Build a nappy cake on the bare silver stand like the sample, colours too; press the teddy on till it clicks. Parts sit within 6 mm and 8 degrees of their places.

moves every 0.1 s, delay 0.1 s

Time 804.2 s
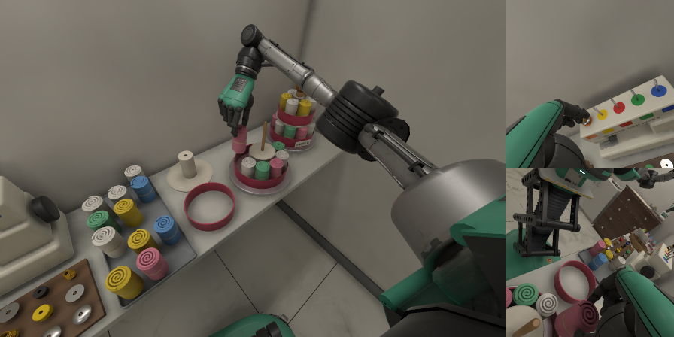C546 R496581366499600500458499409023t515520624i514572625m506544569r490541562l478540556e546541320 L376544253500600500581500442096t515512623i521394624m504394625r487393622l472396602e389535163 E476539

R501500501
hold
R500501500500500499500
R499508500500500496500
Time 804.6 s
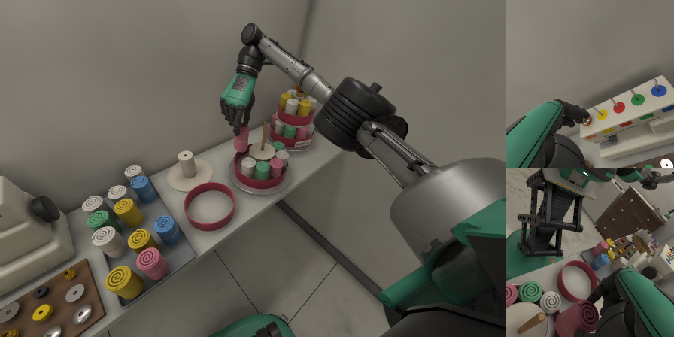C546 R497581366500600500459500409023t515520624i514572625m506544569r490541562l478540556e544540320 L376544253500600500581500442096t515512623i521394624m504394625r487393622l472396602e389535163 E476539

R498515500500500494500
R498522499501500493500
R500524499501500494500
R501523499501500496500
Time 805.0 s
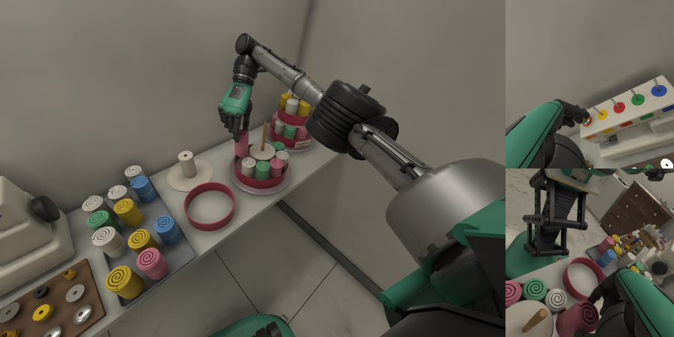C546 R497588366508600500459504409023t515520624i514572625m506544569r490541562l478540556e541541319 L376544253500600500581500442096t515512623i521394624m504394625r487393622l472396602e390535163 E476539

R501520499
R501520499
R500520500500500501500
R500521499500500502500
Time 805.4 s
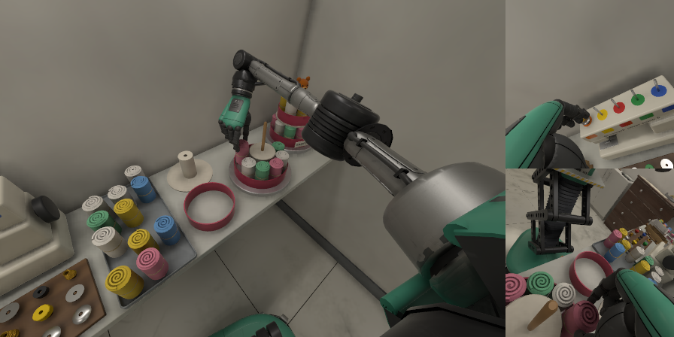C546 R497596366510599501460505409023t515520624i514572625m506544569r490541562l478540556e540544319 L376544253500600500581500442096t515512623i521394624m504394625r487393622l472396602e389535163 E476539

R501520499500500503500
R502518500499500503500
R502514501499500504500
R500508500
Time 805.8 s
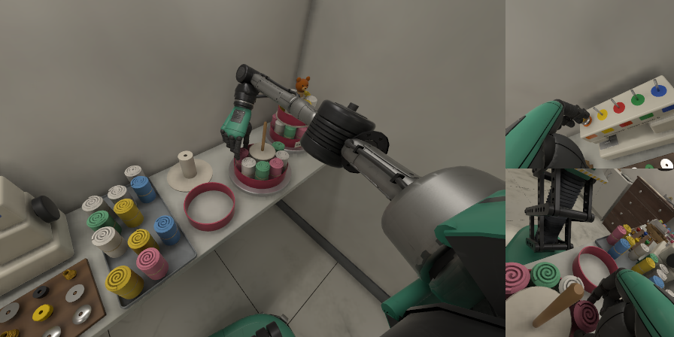C546 R498604366506600500460502409023t515520624i514572625m506544569r490541562l478540556e540548318 L376544253500600500581500442096t515512623i521394624m504394625r487393622l472396602e389535163 E476539

hold
hold
hold
R500502500t500503500i501497500
R500503500t500501500i500499500
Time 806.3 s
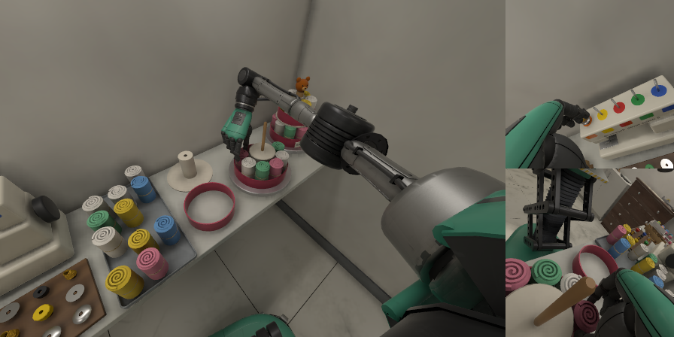C546 R497605366504600500460502409023t515520624i515572625m506544569r490541562l478540556e540549318 L376544253500600500581500442096t515512623i521394624m504394625r487393622l472396602e389535163 E476539

Rt500499500i500501500
Rt500499500i500502500
R500499499t500498500i500502500
R500494499t500498500i500503500
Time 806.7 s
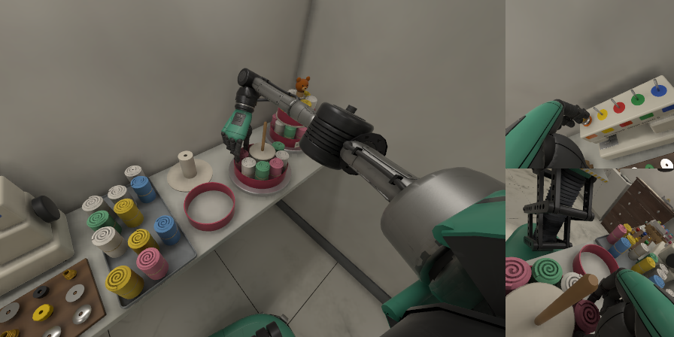C546 R498606366504600500459502409025t515518624i515573625m506544569r490541562l478540556e540549318 L376544253500600500581500442096t515512623i521394624m504394625r487393622l472396602e389535163 E476539

R500484499t500494500i500507500m500500501r500500501e507492503
R497476498500502500500t500498500i500503500m500500502r500500502l500500501
R484480488500507500500t500494500i500506500m500500503
R469490477499514500500t500497500m500500503r500500502l501499503
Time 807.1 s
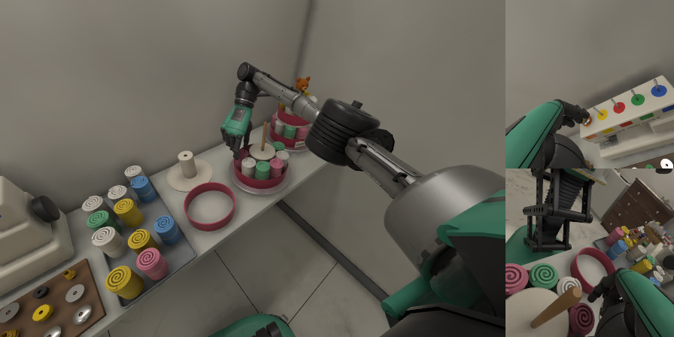C546 R497601365505600500459502409032t515514624i515578625m506544570r490540563l478540556e542547319 L376544253500600500581500442096t515512623i521394624m504394625r487393622l472396602e389535163 E476539

R460497470499518500500m500500503r500500502
R457499468500519501500r500500502
R457500468500519501500
R456500468500519501500e506512497
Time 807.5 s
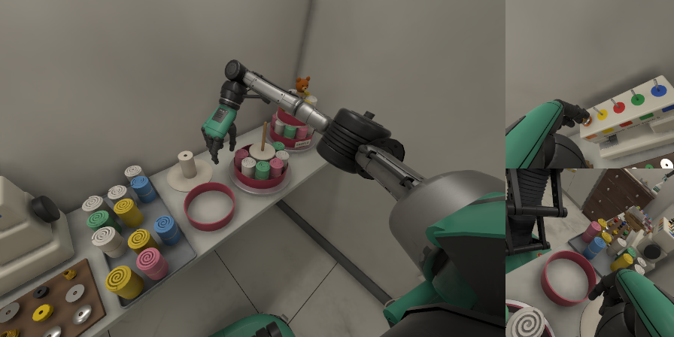C546 R482598355505600499440502420036t515511624i515582625m506544574r490540565l479539559e549552318 L376544253500600500581500442096t515512623i521394624m504394625r487393622l472396602e389535163 E476539

R456500469500519501500e502509497
R456501469500519501500e499509497
R456501469500519502500e496508497
R456502468500519501500
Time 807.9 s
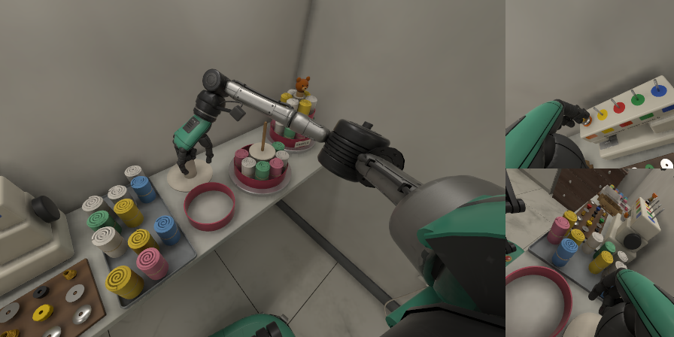C546 R465598342504600499421502439037t515511624i515582625m506544574r490540566l479539559e550556317 L376544253500600500581500442096t515512623i521394624m504394625r487393622l472396602e389535163 E476539

R456500468500519501500
R456501468500519501500
R457501469501519501500
R457501469501519501500
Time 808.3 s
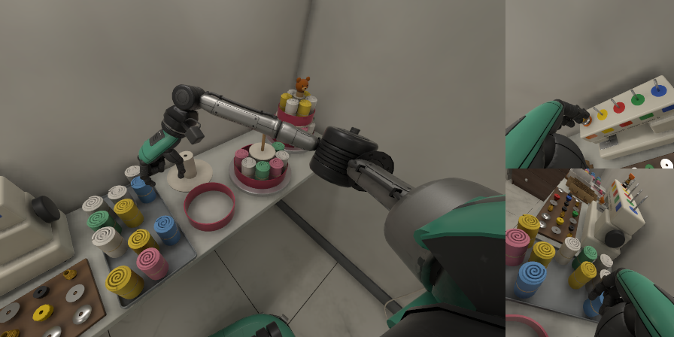C546 R447599330502600498408501461037t515511624i515582625m506544574r490540566l479539559e545559316 L375544253500600500581500442096t515512623i521394624m504394625r487393622l472396602e389535163 E476539

R456500469501519501500
R456501469501519501500
R457501470501519501500e468496493
R459501471501518500500
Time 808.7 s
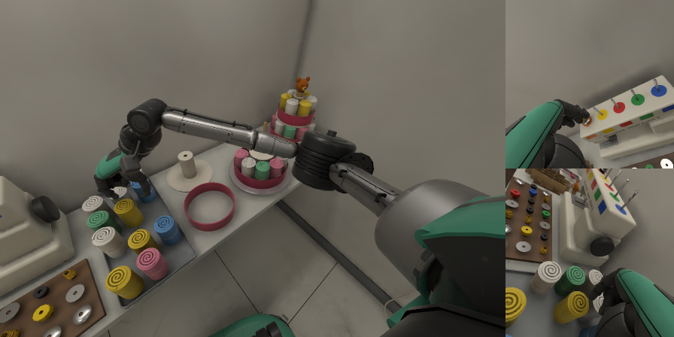C546 R429599317501600499401501487037t515511624i515582625m506544574r490540566l479539559e535560314 L375544253500600500581500442096t515512623i521394624m504394625r487393622l472396602e389535163 E476539

R467499477501514500500
R477500484501510500500
R489500492500506501500
R496500497
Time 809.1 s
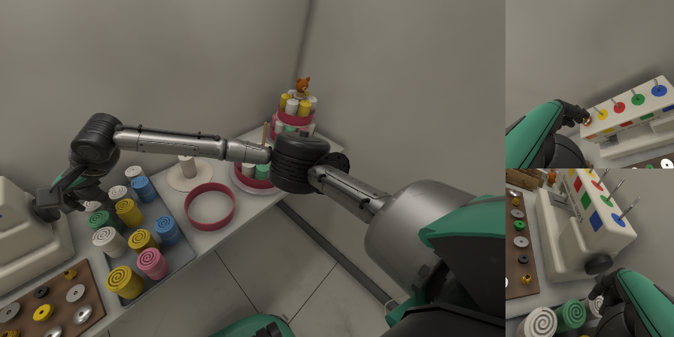C546 R415599308501600500400501507037t515511624i515582625m506544574r490540566l479539559e524558310 L376544253500600500581500442096t515512623i521394624m504394625r487393622l472396602e390535163 E476539

hold
hold
R500509501t500503500i500498500
R500517501t500504500i500496500m500500499r500500499l500500499
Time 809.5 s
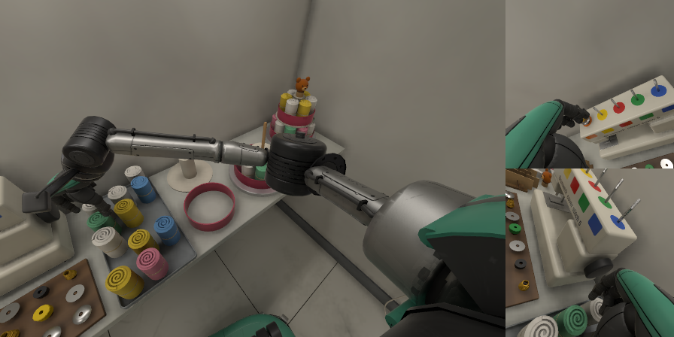C546 R414599307500600499400500509037t515511624i515582625m506544574r490540566l479539559e522558310 L375544253500600500581500442096t515512623i521394624m504394625r487393622l472396602e389535163 E476539

R500521501t500502500i500498500m500500501r500500501l500500501
R500517500t500504500i500496500m500500499r500500499l500500499
R500512500t500501500i500498500m500500501r500500501l500500501
R500507500t500504500i500495500
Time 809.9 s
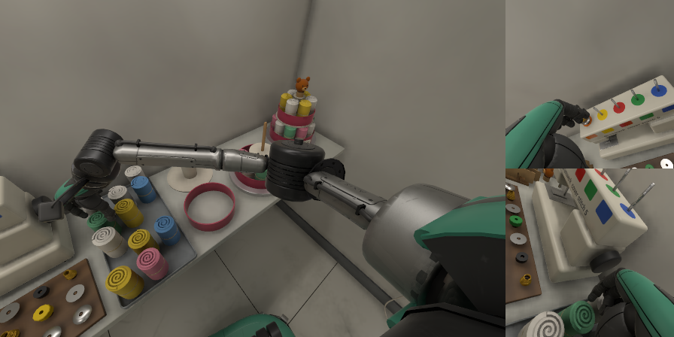C546 R414606307500600499400500509032t515514624i515579625m506544574r490540566l479539559e523562308 L375544253500600500581500442096t515512623i521394624m504394625r487393622l472396602e390535163 E476539

R500503500t500504500i500495500
Rt500504500i500495500
Rt500504500i500499500
Rt500503500i500496500m500500499r500500499l501500499
Rm500500497r500500497l501500498
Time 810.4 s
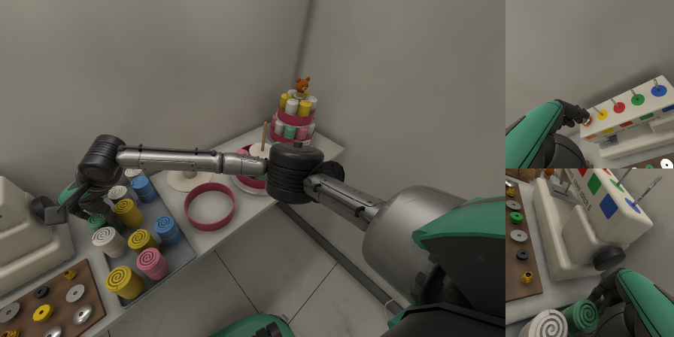C546 R414608307500600500400500509026t515518624i515575626m506544574r490540566l478539560e523562308 L375544253500600500581500442096t515512623i521394624m504394625r487393622l472396602e389535163 E476539

Rt501503499i501494499
R501497500t501504499i501494499m500500497r500500497l500500497
R501486500m500500498r500501498
R500472500t500505500i500496500m500500498
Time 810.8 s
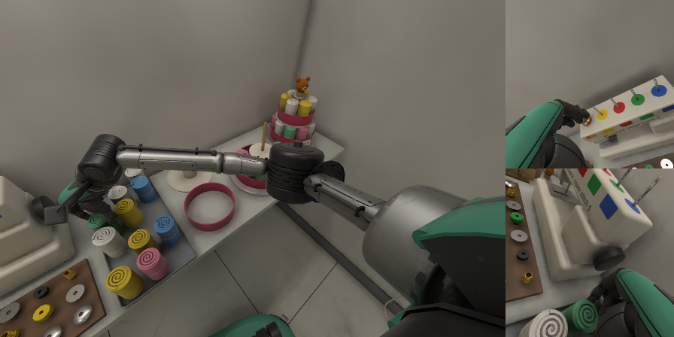C546 R414608307500600500400500509025t515518624i515573625m506544571r490540563l479539557e523562308 L375544253500600500581500442096t515512623i521394624m504394625r487393622l472396602e390535163 E476539

R500457499e497479507
R500447499
R502442500
R505445503500499499500
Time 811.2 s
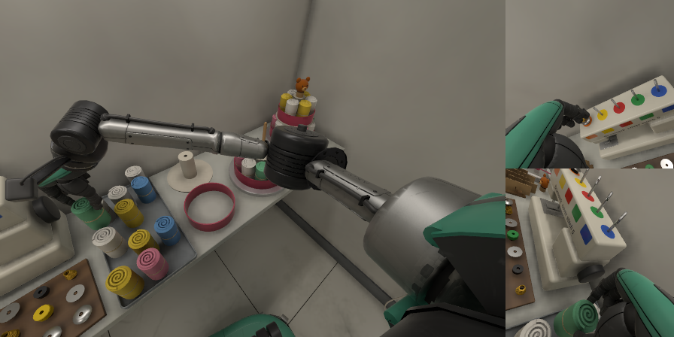C546 R414590307500600500400500509024t515519624i515573626m506544569r490541562l479539556e522555311 L375544253500600500581500442096t515512623i521394624m504394625r487393622l472396602e390535163 E476539

R518460514501496499500
R532477526500494500500
R542492535500492500500
R545499537500492500500e539503512
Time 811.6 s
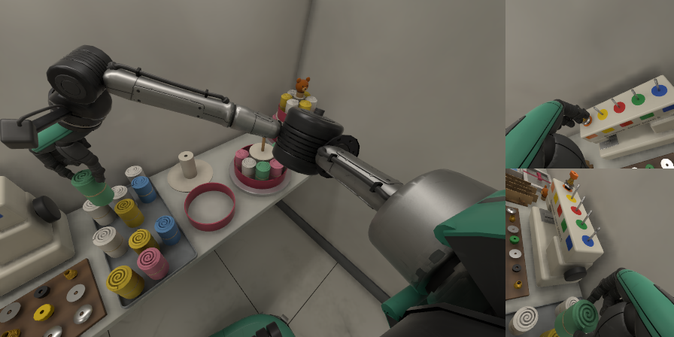C546 R423576314500600500400500504024t515519624i515573626m506544569r490541562l479539556e527549314 L375544253500600500581500442096t515512623i521394624m504394625r487393622l472396602e390535163 E476539

R545503537500492500500e539503509
R544503537499492500500e537504506
R543503536499491500500e533504504
R544504537500492499500
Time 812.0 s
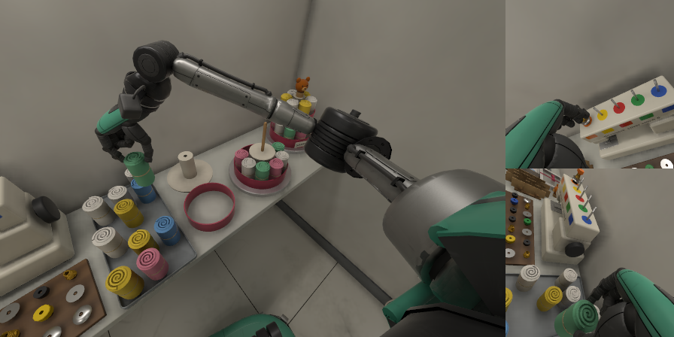C546 R441576329500600500400500492024t515519624i515572626m507544569r490541562l479539556e542551318 L375544253500600500581500442096t515512623i521394624m504394625r487393622l472396602e390535163 E476539

R544503537500492499500
R544502537500492500500
R544503536500492500500
R544503536500492500500
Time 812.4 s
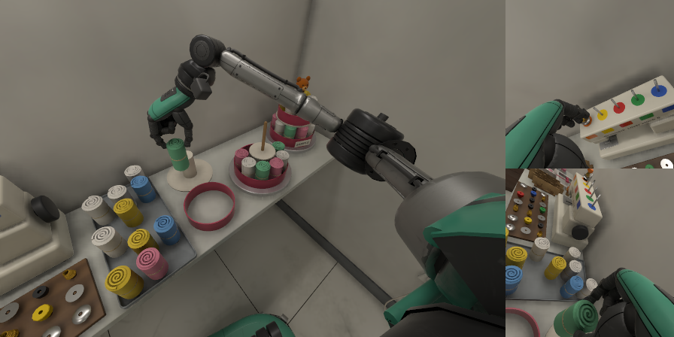C546 R459578344500600500402500481024t515519624i515572626m506544569r490541562l479539556e554552318 L376544253500600500581500442096t515512623i521394624m504394625r487393622l472396602e389535163 E476539

R544502537500492500500
R544503537500492500500e512493500
R544503537500492500500
R543502537501491500500
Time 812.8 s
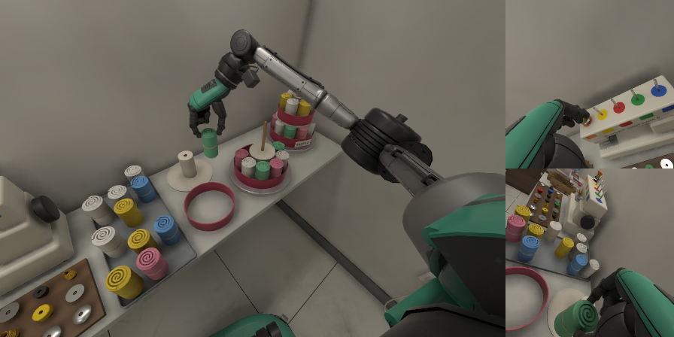C546 R477580359500600500405500470024t515519624i515572626m507544569r490541562l479539556e561551318 L376544253500600500581500442096t515512623i521394624m504394625r487393622l472396602e389535163 E476539

R543502537501492499500
R541502535501492499500
R533502528500494500500
R523501520500495500500
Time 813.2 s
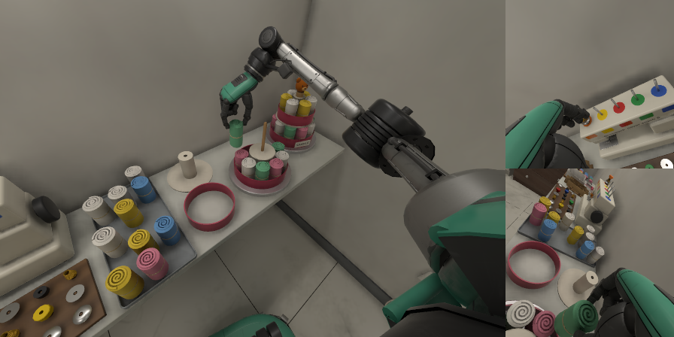C546 R494581374500600500409500459023t515519624i515572626m507544569r490541562l479539556e560548319 L375544253500600500581500442096t515512623i521394624m504394625r487393622l472396602e389535163 E476539

R512500510
hold
R500500500
hold
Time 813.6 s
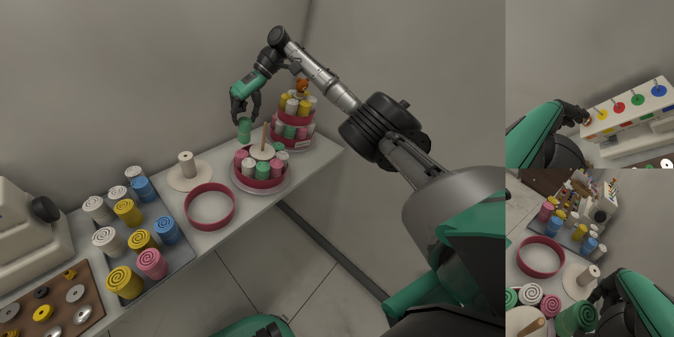C546 R499581377500600500410500456023t515519624i515572626m507544569r490541562l479539556e558545320 L375544253500600500581500442096t515512623i521394624m504394625r487393622l472396602e390535163 E476539

hold
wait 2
R500499500
hold
hold
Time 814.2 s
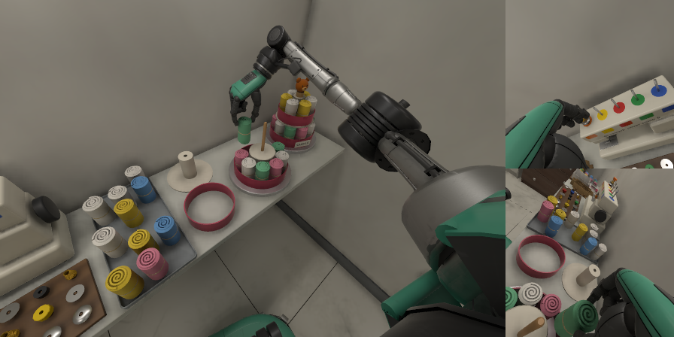C546 R499581377500600500410500456023t515519624i515572626m507544569r490541562l479539556e558545320 L375544253500600500581500442096t515512623i521394624m504394625r487393622l472396602e389535163 E476539

R500499500
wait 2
R500508503499500498500
R499516505498500495500
R499522504497500494500
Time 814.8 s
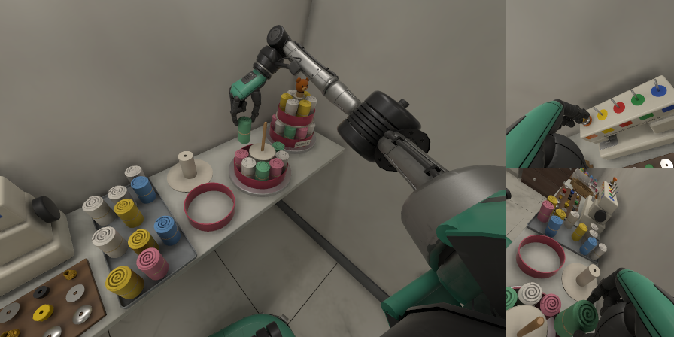C546 R499582378501600499410501456023t515519624i515572626m507544569r490541562l479539556e556545320 L375544253500600500581500442096t515512623i521394624m504394625r487393622l472396602e389535163 E476539

R499523501498500495500
R500522499499500497500
R500520499
R500519499
